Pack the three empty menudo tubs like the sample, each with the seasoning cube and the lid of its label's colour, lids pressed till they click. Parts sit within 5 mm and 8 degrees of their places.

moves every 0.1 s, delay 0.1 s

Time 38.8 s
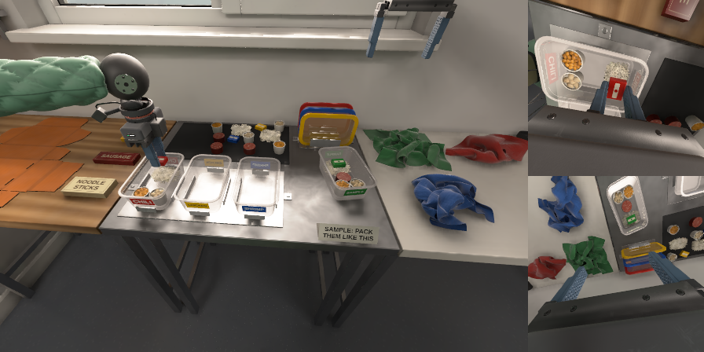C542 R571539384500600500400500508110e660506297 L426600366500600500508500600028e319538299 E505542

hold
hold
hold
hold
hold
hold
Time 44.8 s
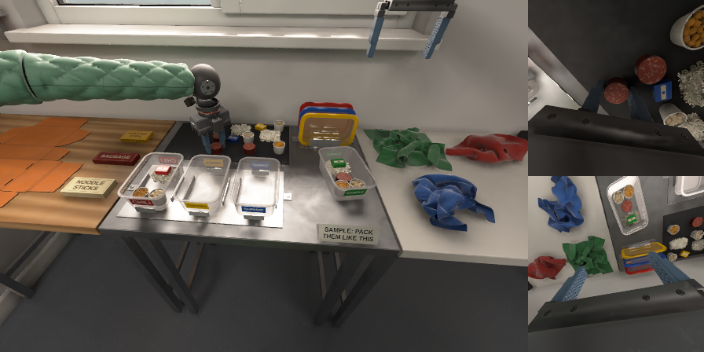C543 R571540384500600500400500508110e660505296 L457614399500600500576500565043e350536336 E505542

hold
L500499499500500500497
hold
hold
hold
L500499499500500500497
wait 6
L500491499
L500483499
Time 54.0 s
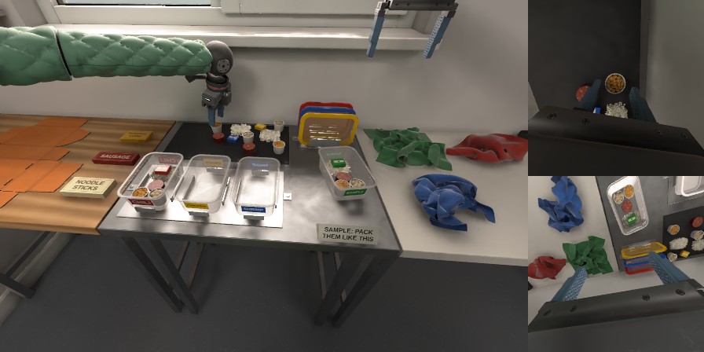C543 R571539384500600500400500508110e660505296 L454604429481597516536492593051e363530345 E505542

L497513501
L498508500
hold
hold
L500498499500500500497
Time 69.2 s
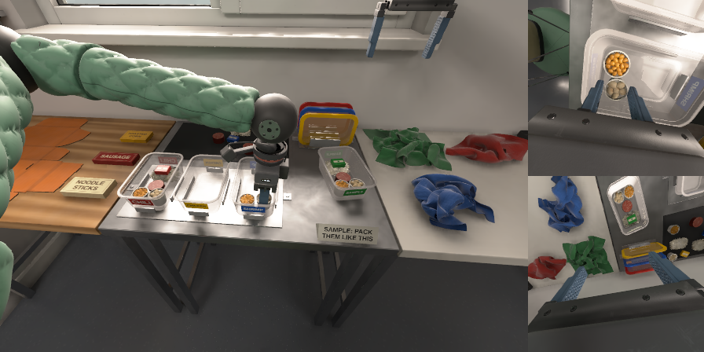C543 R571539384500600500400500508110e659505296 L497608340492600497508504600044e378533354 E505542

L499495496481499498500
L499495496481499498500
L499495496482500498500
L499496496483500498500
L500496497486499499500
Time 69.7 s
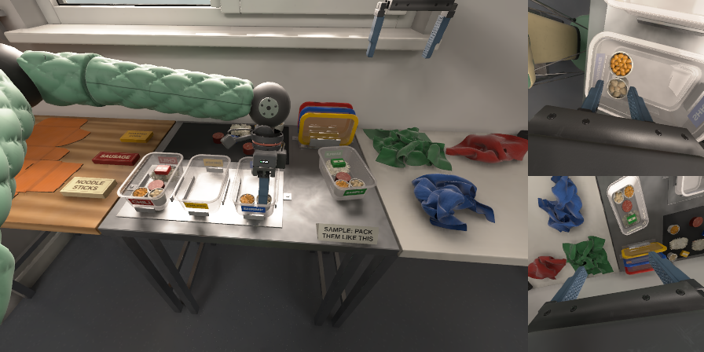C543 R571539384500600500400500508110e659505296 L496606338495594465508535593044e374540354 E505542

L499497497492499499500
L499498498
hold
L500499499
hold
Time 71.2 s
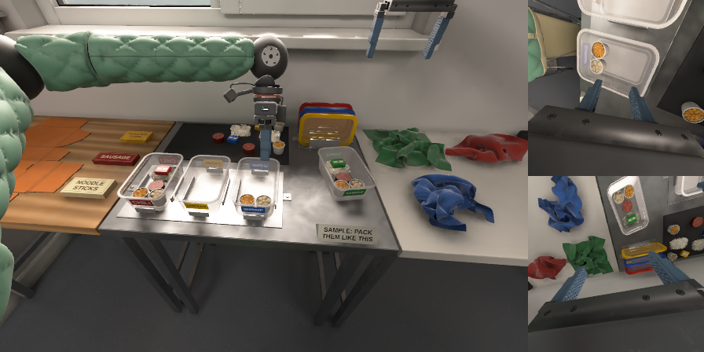C543 R571540384500600500400500508110e659506296 L498590362499593463509537592060e376536354 E505542

L502504558514500496500e509504505
L502503559514501497500e511503506
L502504559514501497500e513505507
L502504558514500496500e513506507
L502506559513500496500e512509507
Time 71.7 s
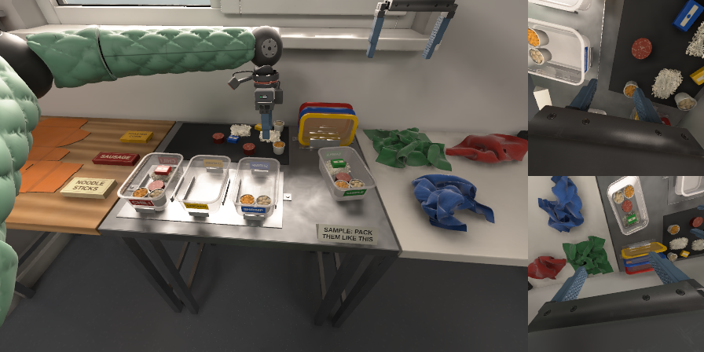C543 R571540384500600500400500508110e659505296 L500593393504599485512514598065e379536355 E505542

L502513551512500497500e514510508
L503521541510500498500
L503525524507500498500
L502523509
L500515501
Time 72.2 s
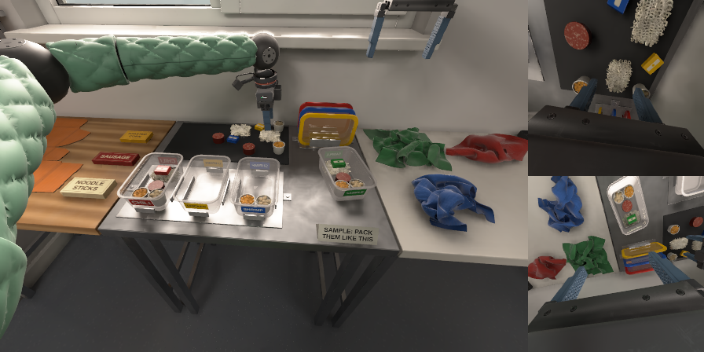C543 R571540384500600500400500508110e659505295 L501601417509600503512496599065e383540358 E505542

hold
hold
hold
L499508499500498500497
L498517500500496500496
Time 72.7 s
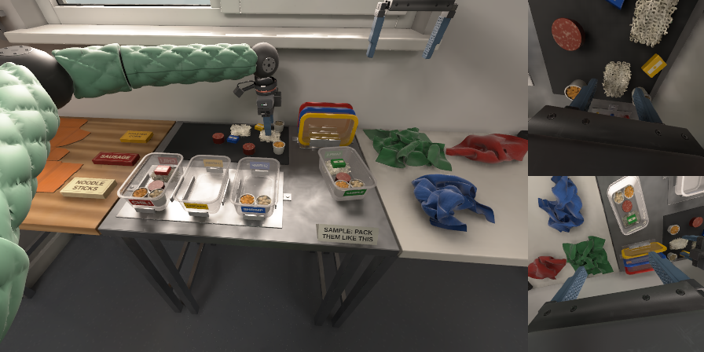C543 R571540383500600500400500508110e659505295 L502605418510599504512495599065e383542358 E505542

L498521500e507510504
L499518500500498500497e507510504
L500509500
L500502499500500500497
hold
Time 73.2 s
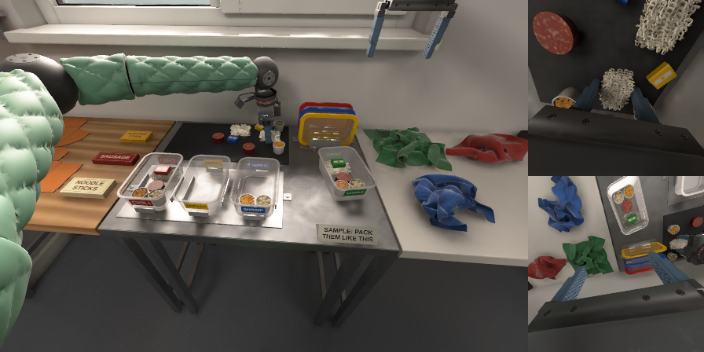C543 R571540383500600500400500508110e659505295 L502614418509599504508495600058e384546358 E505542

L499498499500500500497
hold
hold
L499499499500500500497
hold
hold
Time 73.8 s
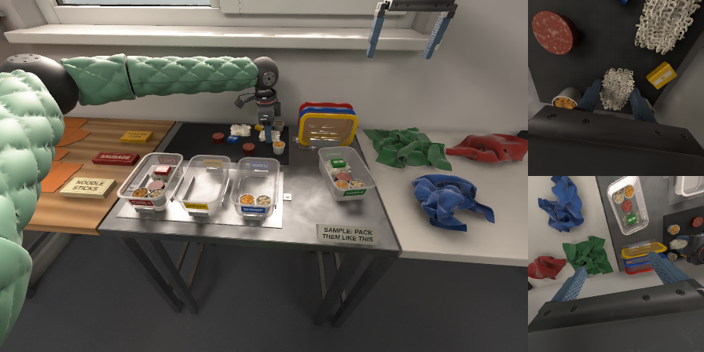C543 R571540383500600500400500508110e659505295 L502614418509600504508495600051e384546359 E505542

hold
L499499499500500500497
L499499499501500500496
L499499499501500500508
hold
L499499499500500500508
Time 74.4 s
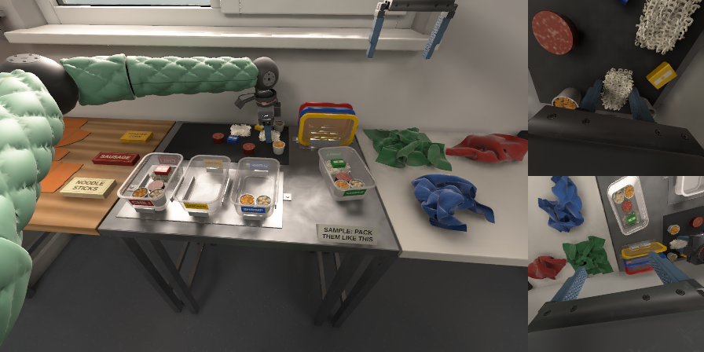C543 R571540384500600500400500508110e659505296 L502614418509599505508495600047e384546359 E505542

hold
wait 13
L499492499
L498483499
L497473498
L496467496e501488499
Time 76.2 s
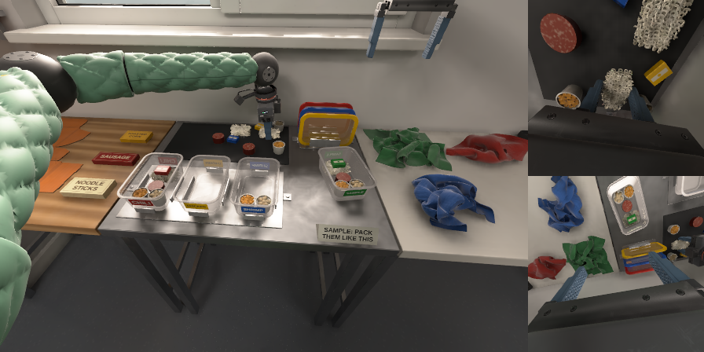C543 R571540383500600500400500508110e659505295 L501609418509599505508495600046e384545358 E505542

L494461488e496484496
L493462477e492485494
L493474463e486491492
L493489452e484498492
L493498447e484501492
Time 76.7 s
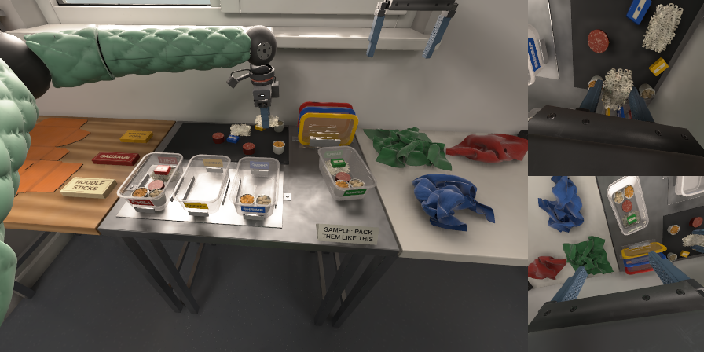C543 R571539383500600500400500508110e659505296 L499594406509599505508494600046e378536355 E505542

L493499447e484502492
L493499447e485501492
L493499445e486500492
L493499446e489500493
L493500446e488500493
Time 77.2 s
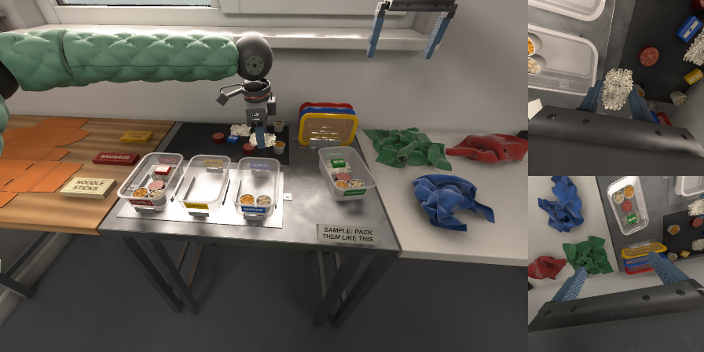C543 R571540384500600500400500508110e660505296 L495593378509599505508494600046e368534349 E505542

L493505450e489502494
L495511458
L497516473
L498518488499501500500
L499512497
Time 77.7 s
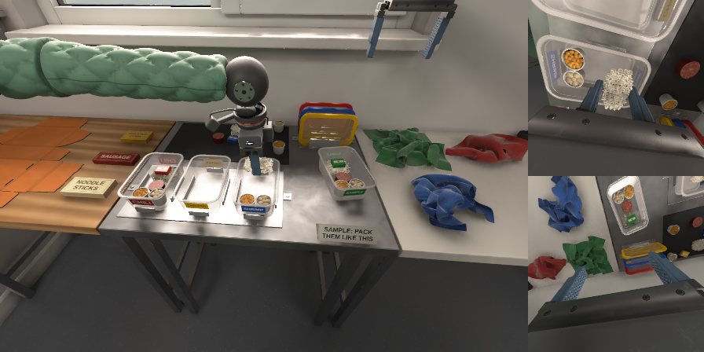C543 R571540384500600500400500508110e660506296 L493599358509599505508494600046e363535346 E505542

hold
hold
hold
hold
L499508499
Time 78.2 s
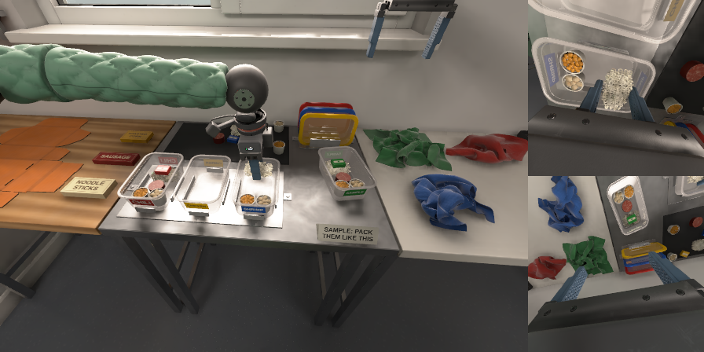C543 R571540384500600500400500508110e660505296 L493601358509600504508495600046e363537346 E505542

L499517499
L499522499e503513504
L499521499e501511503
L500516499
L500510499
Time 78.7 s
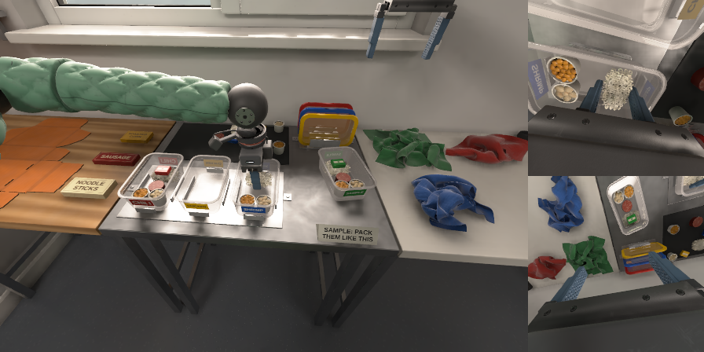C543 R571540384500600500400500508110e660505296 L493611358509600504508495600046e363540347 E505542

L499504499
L499501499500499500512
hold
L499499499
hold
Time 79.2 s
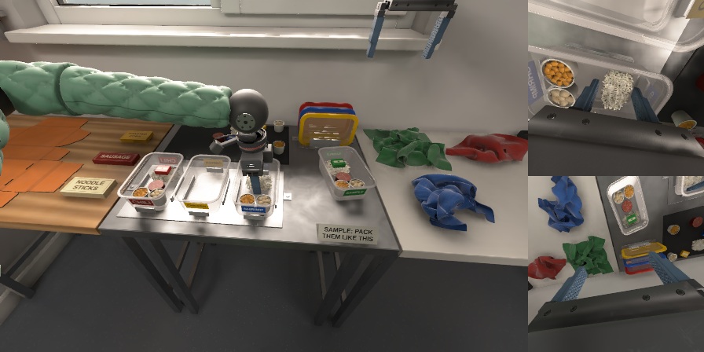C543 R571539384500600500400500508110e660505296 L493613358509600504508495600058e364542348 E505542

L499498499501500500500
L499496500505500500500
L500494501509500501500
L500493502513500502500
L500491502515499502500
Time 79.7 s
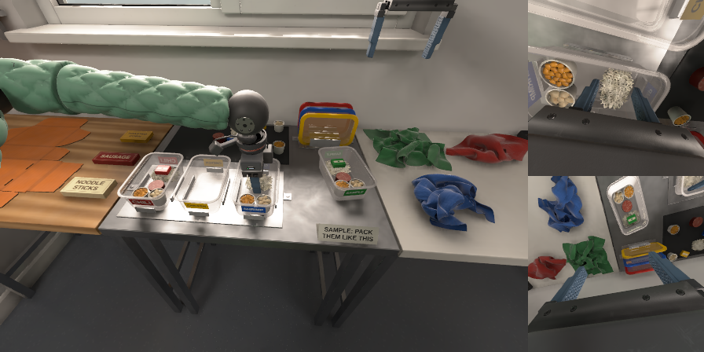C543 R571539384500600500400500508110e660505296 L493611359508599513508487599058e364541348 E505542

L500491502515499502500
L500492501514500502500
L499493502513500502500
L499493501510499501500e507492502
L499495500506499501500e504494502
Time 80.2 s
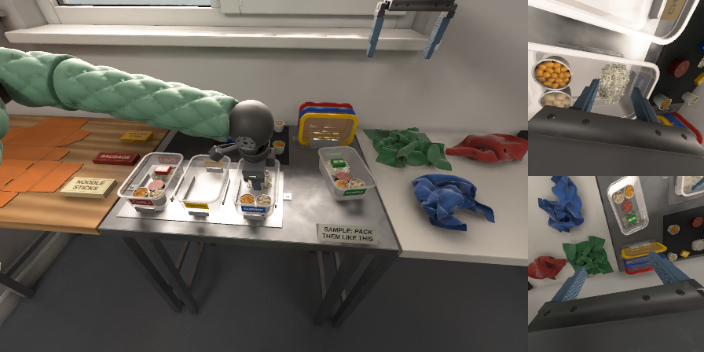C543 R571540384500600500400500508110e659505296 L493608360504593537508462592058e367536349 E505542

Le502501502
hold
hold
L499489495
L499477489
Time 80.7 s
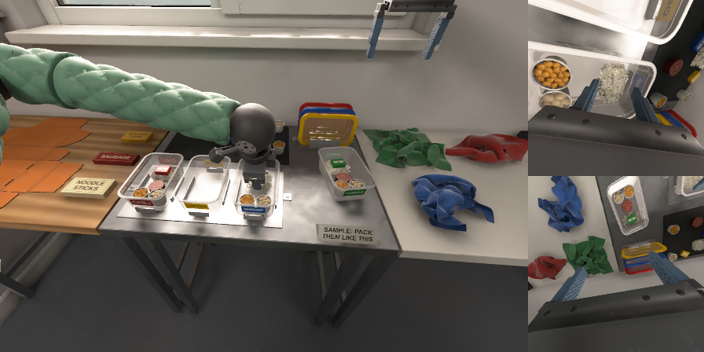C543 R571540384500600500400500508110e659506296 L493607360503591540507460591058e369534349 E505542

L498463484
L495457484500499500500e494477491
L487466502497494499500e486487488
L479482524494488498497e479501487
L474494539491485497500e477512488
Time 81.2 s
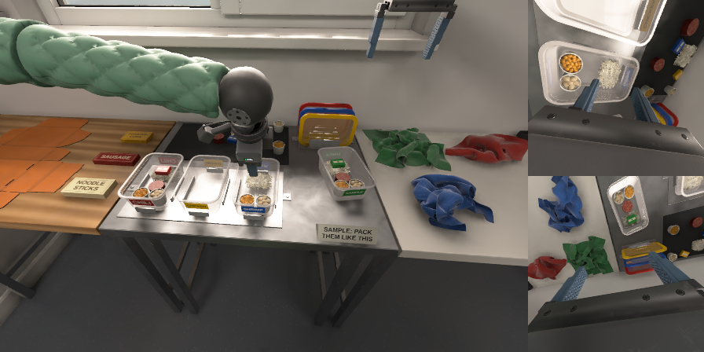C542 R571540384500600500400500508110e659506296 L490591358502592538502462592058e365525346 E505542

L473501544492484497500e480512490
L473504545492484497500
L473503545492484497497
L474502544492484498500
L474502544492483498500
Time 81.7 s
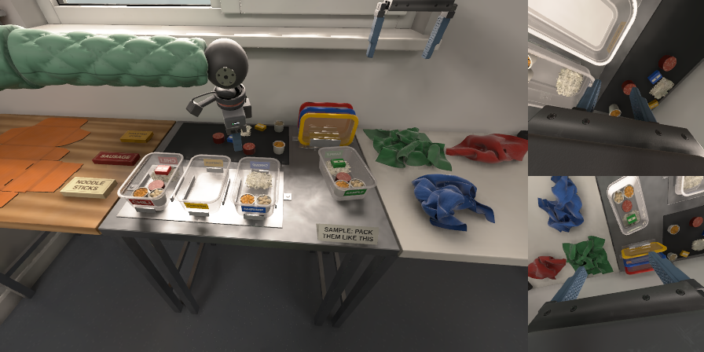C543 R571540384500600500400500508110e660505296 L476591381498597522473478594052e355530339 E505542

L474503545492483497500e499508501
L474503545492484497500
L474502545492484497500
L475505543493484498500
L479514537494487498500
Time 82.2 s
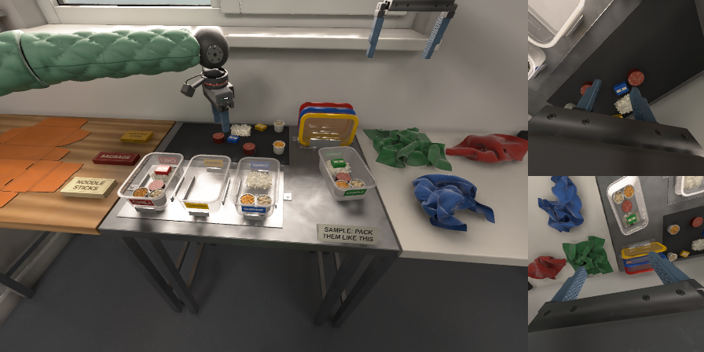C543 R571540384500600500400500508110e660505296 L463594405499600506445494583052e353535339 E505542

L485522527495491499500e508514509
L491526514498495499500e506513507
L497521504500498500500
L500513499
hold
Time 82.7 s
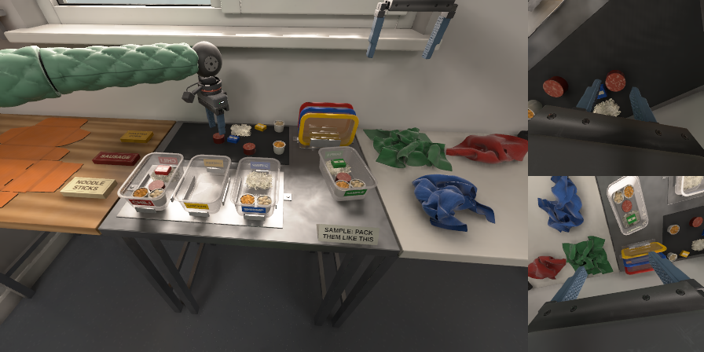C543 R571540384500600500400500508110e660505295 L457605415500600500436500576052e354541340 E505542

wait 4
L500498499
hold
hold
hold
L500507498500500500497
L500515498
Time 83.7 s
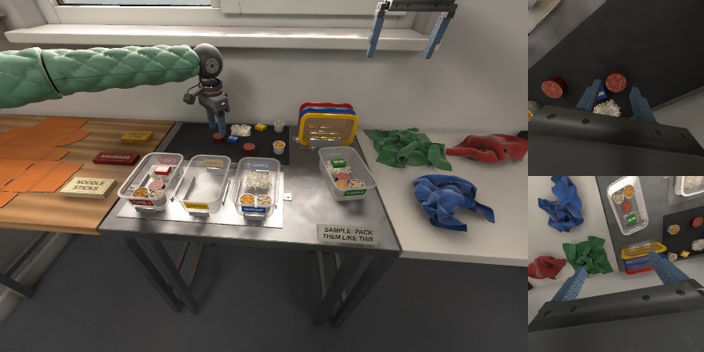C543 R571540384500600500400500508110e660505296 L458606415500600500436500577052e355541341 E505542

L499519498
L499516499
L500510499
hold
hold
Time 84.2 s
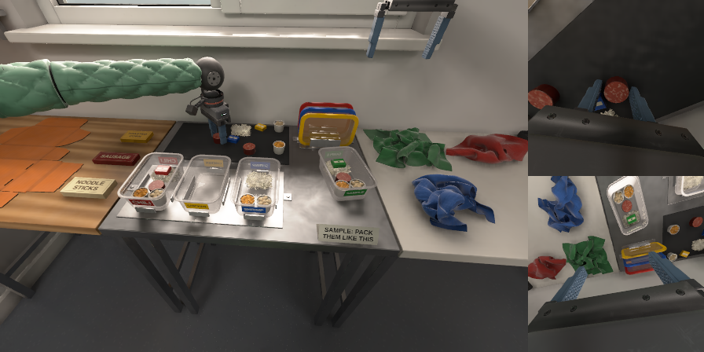C543 R571540384500600500400500508110e660505296 L458614414500600500436500577049e355545341 E505542

L500498499500500500497
hold
hold
hold
L499499499500500500497
hold
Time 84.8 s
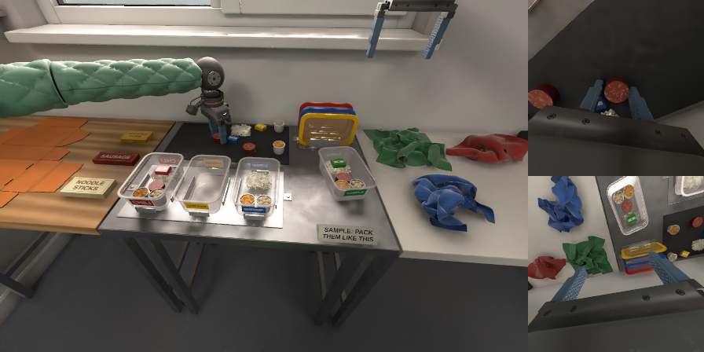C543 R571540384500600500400500508110e660505296 L458614414500600500436500577043e355545341 E505542

L500498499500500500497
L500498499
L500498499500500500497
hold
hold
L500499499501500500497
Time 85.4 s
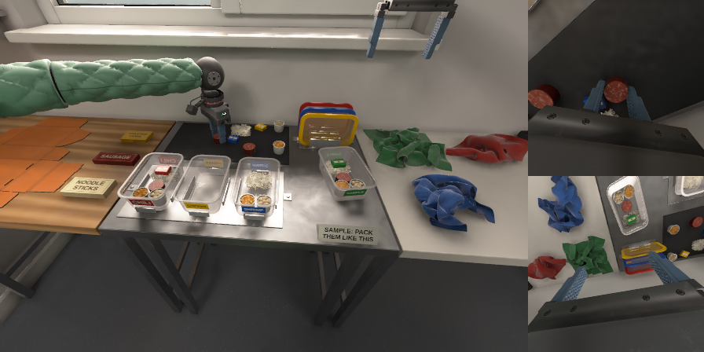C543 R571540384500600500400500508110e660505296 L458614414500600500436500577039e355545341 E505542

hold
hold
hold
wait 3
L500491499e503497502
L500483499e505494503
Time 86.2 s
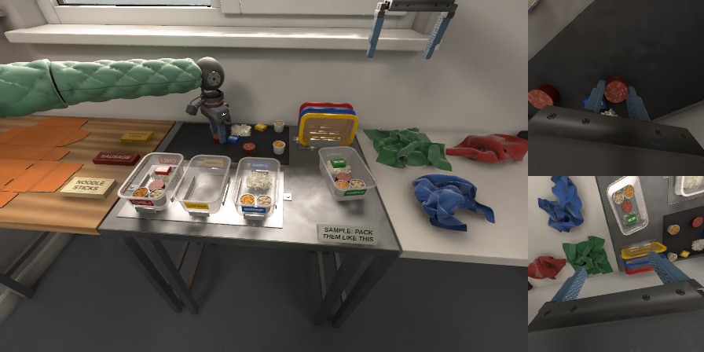C543 R571540384500600500400500508110e660505296 L458613414500600500436500577038e355545341 E505542

L500471499e503490501
L500464497500499500500e505489502
L505459488500496500500e503486500
L512462477500492500500e503486500
L518476464500488500500e503489500
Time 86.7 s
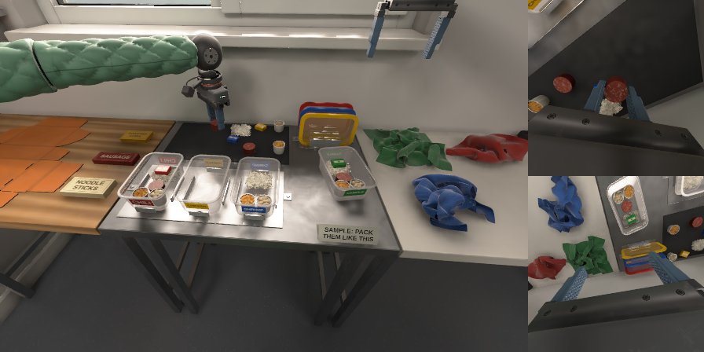C543 R571540384500600500400500508110e660505296 L459597411500600501433500574038e354538340 E505542

L523490454499485500500e503494501
L526498450499484499500e505497503
L527499450500483499500e506497504
L525499450500483500500e509497506
L525499450499484500500e510496507
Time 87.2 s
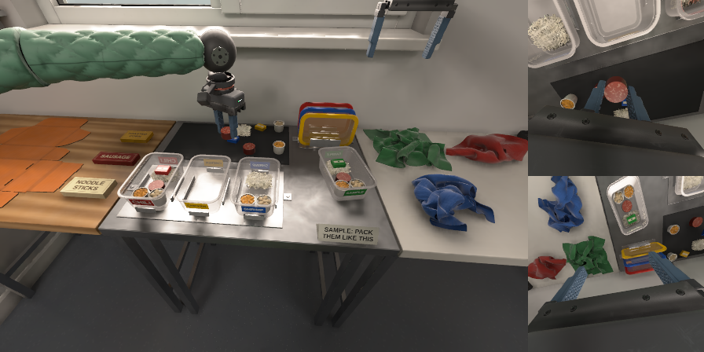C543 R571539384500600500400500508110e660505296 L472593388500600501415500552038e354533339 E505542

L526498450499484500500e511494508
L526499450500484500500e516494510
L526499450500484500500e517495511
L525500450499484499500e519494511
L523504454499484499500e520496512
